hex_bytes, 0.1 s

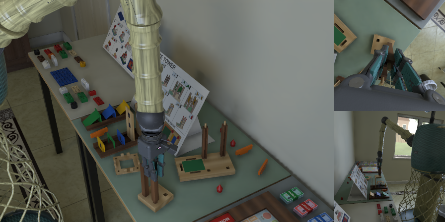R -60 969 1010, 0 100 0, -70 0 -72, 17. Base. Camera 1140, -1 58 81, 100 2 0

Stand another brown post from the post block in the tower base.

8027F079D800800800FEE800800800
